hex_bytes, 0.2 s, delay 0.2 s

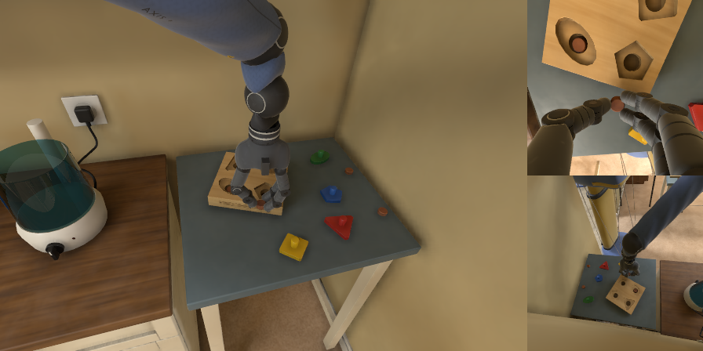R 14 477 446, 0 100 0, 99 0 12, 12, tips 0 -17 177, 15 17 178, -15 18 178. Base. Camera 551, 3 67 74, 100 -5 0

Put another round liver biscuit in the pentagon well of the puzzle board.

8DA87685A8068036B3FFF800800800800800800800800800800800800
